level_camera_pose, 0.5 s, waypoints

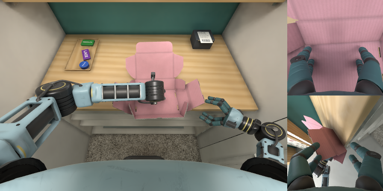R 290 529 242, -75 29 59, -5 87 -49, 74, tips 19 -45 131, 19 45 131, -19 45 131, -19 -45 131. L 41 562 336, 1 88 47, 100 0 -3, 112, tips 19 66 131, 19 -65 131, -19 -65 132, -19 65 131. Base. Head 0 60. Camera 586, 0 86 51, 100 0 0
R573632310425529559495587451074t500500500i500500500m500500500r500500500 L510640334501588547600500497112t500500500i500500500m500500500r500500500 B500500500 E500500

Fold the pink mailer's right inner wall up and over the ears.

R561635309431528567480581446074r500499500 L510642334501588547600500497112t500500501i500499500m500505501r500498501
